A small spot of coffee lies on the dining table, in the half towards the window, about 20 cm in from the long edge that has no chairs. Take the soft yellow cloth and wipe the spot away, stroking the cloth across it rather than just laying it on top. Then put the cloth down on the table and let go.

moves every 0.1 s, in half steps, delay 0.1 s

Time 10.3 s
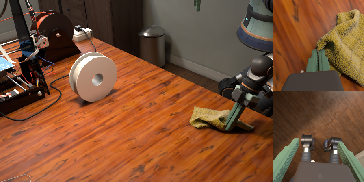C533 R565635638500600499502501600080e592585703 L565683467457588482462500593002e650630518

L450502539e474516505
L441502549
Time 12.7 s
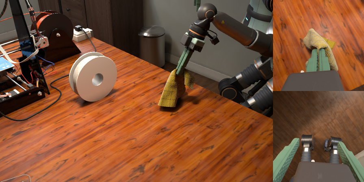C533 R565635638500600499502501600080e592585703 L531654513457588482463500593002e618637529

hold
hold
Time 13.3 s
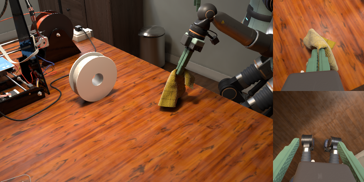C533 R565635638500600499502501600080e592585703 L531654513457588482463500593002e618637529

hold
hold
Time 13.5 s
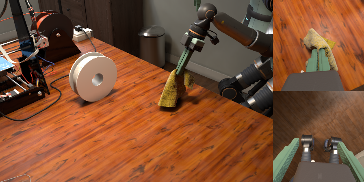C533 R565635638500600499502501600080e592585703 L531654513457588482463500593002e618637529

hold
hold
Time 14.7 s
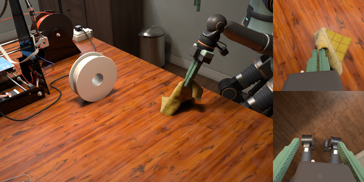C533 R565635638500600499502501600080e592585703 L539662496457588483463500593002e628637524

L533576448
L530582462
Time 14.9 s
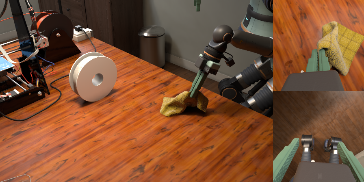C533 R565635638500600499502501600080e592585703 L542668491457588482463500593002e631637523

L534572468e547498487
L542556464e549484485
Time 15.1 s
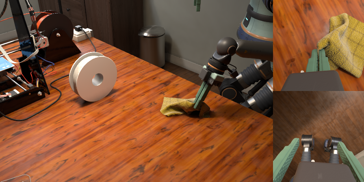C533 R565635638500600499502501600080e592585703 L546679486457588482462500593002e638638521

L556532455e551468483
L563512448e551434481
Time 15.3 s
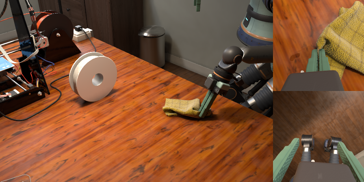C533 R565635638500600499502501600080e592585703 L552683481456588482462500593002e644635519

Re500500502 L558500455500502500500e537396486
Re500498500 L548498461e516390495
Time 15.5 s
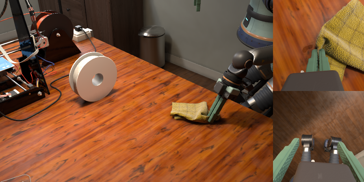C533 R566635638500600499502501600080e592585703 L558683476456588482463500593002e649624518

L548500461
L559498449
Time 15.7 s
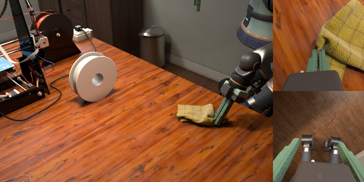C533 R565635638500600499502501600080e592585703 L563683471456588482463500593002e649614518

L561502447
L544500454
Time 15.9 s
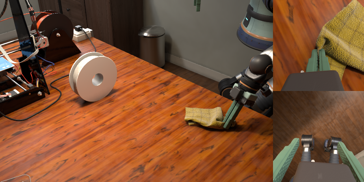C533 R565635638500600499502501600080e592585703 L570683465456588483463500593002e651611518

L518502467
L487504491
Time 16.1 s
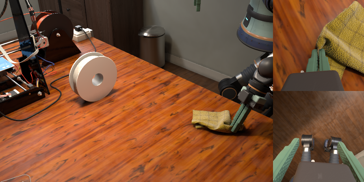C533 R565635638500600499502501600080e592585703 L572683461456588483463499593002e651613518

L463504514
L448502537
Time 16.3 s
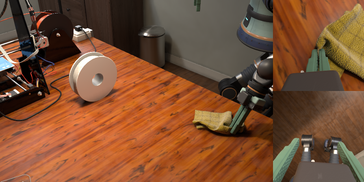C533 R565635638500600499502501600080e592585703 L569683463456588483463500593002e649618518

L439502549
L433502554500498500500
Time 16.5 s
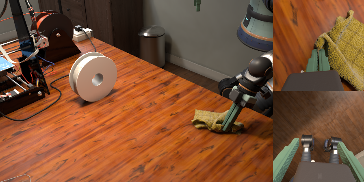C533 R565635638500600499502501600080e592585703 L562683468456588483463500593002e648626518

L433502554
L433500556
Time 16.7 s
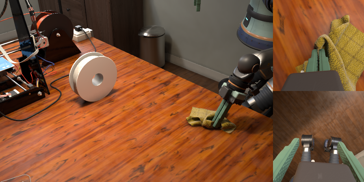C533 R565635638500600499502501600080e592585703 L555683474457588483462500593002e643633519

L437492557
L445470557
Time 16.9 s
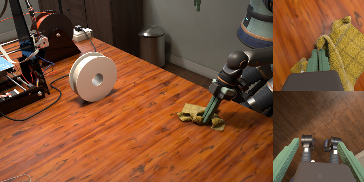C533 R565635638500600499502501600080e592585703 L547682481457588483462500593002e638637521

L457446552
L469428552
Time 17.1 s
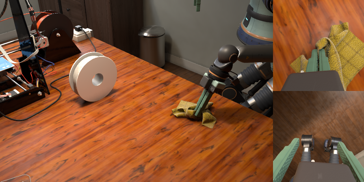C533 R565635638500600499502501600080e592585703 L543676486457588482462500593002e634637522

L473422554
L473422560
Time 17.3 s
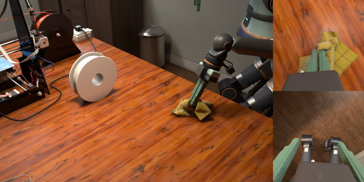C533 R565635638500600499502501600080e592585703 L540668492457588482462500593002e631636523

L470432568
L468446574
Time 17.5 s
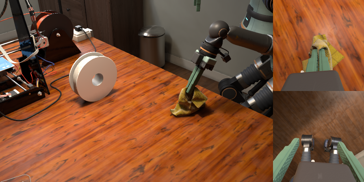C533 R565635638500600499502501600080e592585703 L536660500457588482462500593002e627636525

L468462570
L473476558
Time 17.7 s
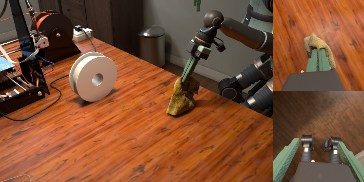C533 R565635638500600499502501600080e592585703 L533655508457588482462500593002e622636527

L482488539
L491496519
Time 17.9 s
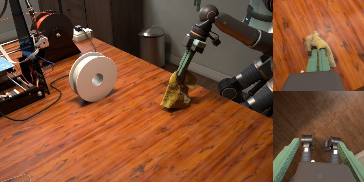C533 R565635638500600499502501600080e592585703 L531654512457588482462501593002e619636528

hold
hold
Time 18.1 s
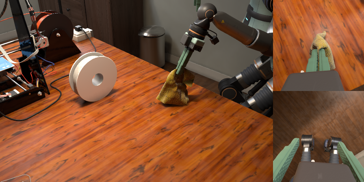C533 R565635638500600499502501600080e592585703 L531654513457588482462500593002e619636528

hold
hold
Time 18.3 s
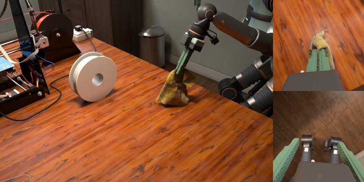C533 R565635638500600499502501600080e592585703 L531654513457588482462500593002e619636528

hold
L502502498
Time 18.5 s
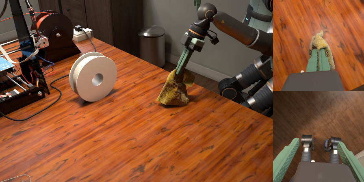C533 R565635638500600499502501600080e592585703 L531654513457588482463500593002e619636528

hold
hold
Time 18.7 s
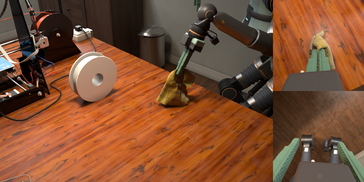C533 R565635638500600499502501600080e592585703 L531654513457588482462500593002e619636528

hold
hold
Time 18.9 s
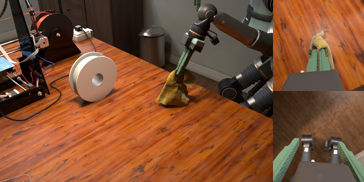C533 R565635638500600499502501600080e592585703 L531654513457588482462500593002e619636528

hold
hold
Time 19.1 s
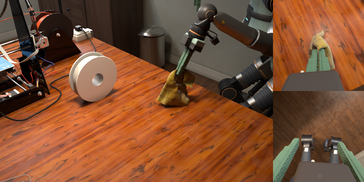C533 R565635638500600499502501600080e592585703 L531654513457588482462500593002e619636528

hold
L500522500
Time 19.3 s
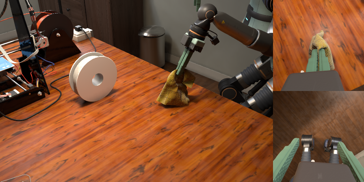C533 R565635638500600499502501600080e592585703 L531654513457588482462500593002e619636528

L500548500
L500568500
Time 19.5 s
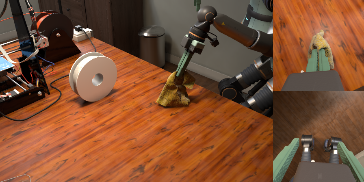C533 R565635638500600499502501600080e592585703 L531659513457589482462500593002e621638528

L500580500e530522492
L500576500e526516493
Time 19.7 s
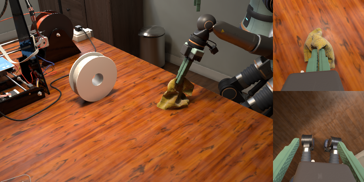C533 R565635638500600499502501600080e592585703 L531668513457588482462500593002e624640527

L502562500e518516497
L502548500
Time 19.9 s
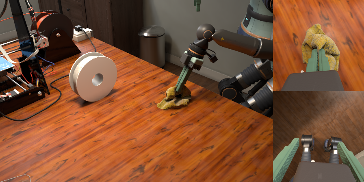C533 R565635638500600499502501600080e592585703 L531674513457589482462500593002e625641527

L500536500
L500520500
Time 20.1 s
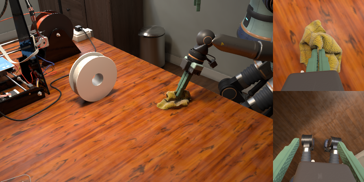C533 R565635638500600499502501600080e592585703 L531679513457588482462500593002e626643527

hold
hold
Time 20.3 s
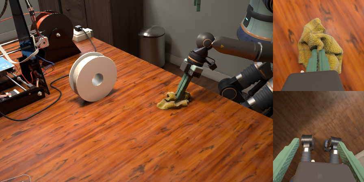C533 R565635638500600499502501600080e592585703 L531680513457588482462500593002e626644527

hold
hold
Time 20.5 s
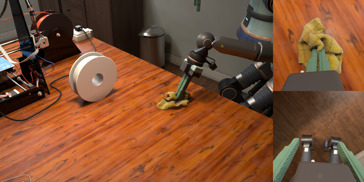C533 R565635638500600499502501600080e592585703 L531680513457588482462500593002e626643527

hold
hold
